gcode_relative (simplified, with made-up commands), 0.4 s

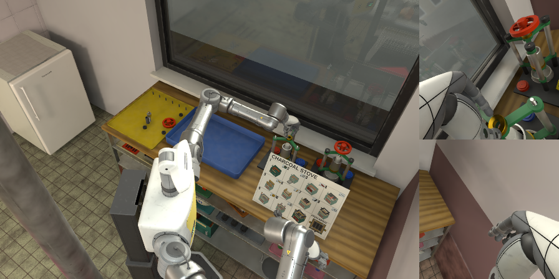R 533 -176 1255, 0 0 -100, 100 0 0, 104, tips 9 -10 133, 25 112 135, 6 113 135, -11 113 131. L 582 609 1045, -1 0 -100, -86 -51 1, 12, tips 15 -31 135, 17 -70 135, 6 -47 80, -11 -44 71. Base. Camera 265 -698 2407, -6 67 -74, 100 9 -1

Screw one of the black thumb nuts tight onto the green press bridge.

T2 G91 G1 X-2.0 Y0.7 Z11.3 A0.0 B-0.4 C0.5 S10.8
